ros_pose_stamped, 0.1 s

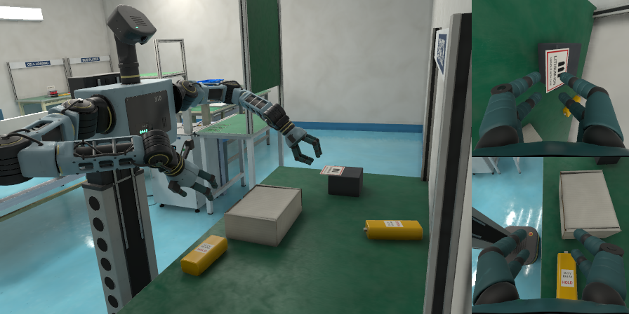R 389 -135 174, -5 70 -72, 100 6 -1, 69, tips 19 -43 131, 19 42 131, -19 42 131, -19 -43 131. L 537 402 124, 68 7 -73, 73 8 68, 27, tips 18 22 131, 19 -22 131, -19 -22 131, -19 22 131. Base. Camera 975 -894 543, -50 82 -29, 86 50 -7
right_pose: {position: {x: 0.3886, y: -0.1350, z: 0.1741}, orientation: {x: -0.637, y: -0.673, z: -0.254, w: 0.278}}
right_gripper: {position: 0.0689}
right_thumb: {thumb_x: 0.0189, thumb_y: -0.0427, thumb_z: 0.1309}
right_index: {index_x: 0.0186, index_y: 0.0425, index_z: 0.1310}
right_middle: {middle_x: -0.0186, middle_y: 0.0424, middle_z: 0.1310}
right_ring: {ring_x: -0.0186, ring_y: -0.0431, ring_z: 0.1313}
left_pose: {position: {x: 0.5373, y: 0.4017, z: 0.1242}, orientation: {x: 0.623, y: 0.691, z: 0.273, w: 0.244}}
left_gripper: {position: 0.0271}
left_thumb: {thumb_x: 0.0183, thumb_y: 0.0215, thumb_z: 0.1307}
left_index: {index_x: 0.0186, index_y: -0.0218, index_z: 0.1311}
left_middle: {middle_x: -0.0186, middle_y: -0.0218, middle_z: 0.1310}
left_ring: {ring_x: -0.0186, ring_y: 0.0217, ring_z: 0.1309}
base: {forward: 0.0000, left: 0.0000, turn_left: 0.000}

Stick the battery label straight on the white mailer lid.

right_pose: {position: {x: 0.3883, y: -0.1348, z: 0.1741}, orientation: {x: -0.637, y: -0.673, z: -0.254, w: 0.278}}
right_gripper: {position: 0.0686}
right_thumb: {thumb_x: 0.0189, thumb_y: -0.0428, thumb_z: 0.1309}
right_middle: {middle_x: -0.0186, middle_y: 0.0423, middle_z: 0.1310}
right_ring: {ring_x: -0.0186, ring_y: -0.0426, ring_z: 0.1304}
left_pose: {position: {x: 0.5393, y: 0.4022, z: 0.1174}, orientation: {x: 0.623, y: 0.691, z: 0.274, w: 0.244}}
left_gripper: {position: 0.0278}
left_thumb: {thumb_x: 0.0183, thumb_y: 0.0217, thumb_z: 0.1307}
left_index: {index_x: 0.0186, index_y: -0.0225, index_z: 0.1311}
left_middle: {middle_x: -0.0186, middle_y: -0.0217, middle_z: 0.1312}
left_ring: {ring_x: -0.0186, ring_y: 0.0224, ring_z: 0.1312}
base: {forward: 0.0001, left: -0.0001, turn_left: 0.000}
